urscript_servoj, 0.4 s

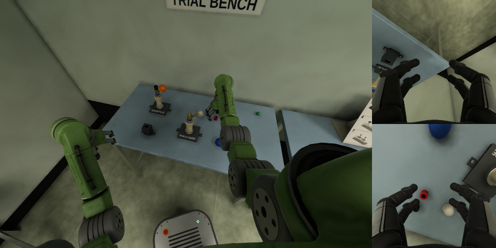R joints 16 34 26 43 46 -128 -61, 618 -352 911, 1 0 -100, 0 100 0, 65, tips 18 -41 147, 18 41 147, -18 41 146, -18 -41 147. L joints 10 -16 60 86 49 -132 -42, 529 279 1002, 42 7 -90, -17 99 -1, 59, tips 18 38 147, 18 -37 147, -18 -38 147, -18 38 146. Torso joints 733. Base. Head -15 52. Camera 96 -15 1574, 60 -16 -78, -26 -97 0
servoj([0.2830, 0.5916, 0.4564, 0.7423, 0.8000, -2.2359, -1.0568]) # right
rq_move(123) # right
set_thumb([0.018, -0.041, 0.147]) # right
set_index([0.018, 0.041, 0.147]) # right
set_middle([-0.018, 0.041, 0.146]) # right
set_ring([-0.018, -0.041, 0.147]) # right
servoj([0.1738, -0.2832, 1.0422, 1.5060, 0.8488, -2.3030, -0.7274]) # left
rq_move(135) # left
set_thumb([0.018, 0.038, 0.147]) # left
set_index([0.018, -0.037, 0.147]) # left
set_middle([-0.018, -0.038, 0.147]) # left
set_ring([-0.018, 0.038, 0.146]) # left
set_torso([0.733])
set_base([0.000, 0.000, 0.0000])
set_head([-0.2618, 0.9047])

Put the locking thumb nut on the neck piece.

servoj([0.2830, 0.5756, 0.4729, 0.7527, 0.8095, -2.2504, -1.0478]) # right
rq_move(122) # right
set_thumb([0.018, -0.042, 0.146]) # right
set_ring([-0.018, -0.040, 0.147]) # right
servoj([0.1768, -0.2923, 1.0470, 1.5141, 0.8534, -2.3069, -0.7266]) # left
set_thumb([0.018, 0.037, 0.147]) # left
set_index([0.018, -0.038, 0.147]) # left
set_ring([-0.018, 0.037, 0.147]) # left
set_base([0.075, -0.042, -0.0031])
set_head([-0.2598, 0.9041])
